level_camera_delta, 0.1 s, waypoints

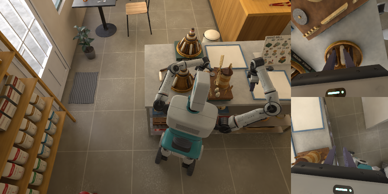R 737 1175 798, 24 97 -8, -31 0 -95, 32. L 414 1439 1114, -12 99 12, -37 6 -93, 31. Base. Camera 1565, -4 85 53, 100 4 0

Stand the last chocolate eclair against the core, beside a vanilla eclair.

R499500501500500499500 L490441557490478472506 B500500500
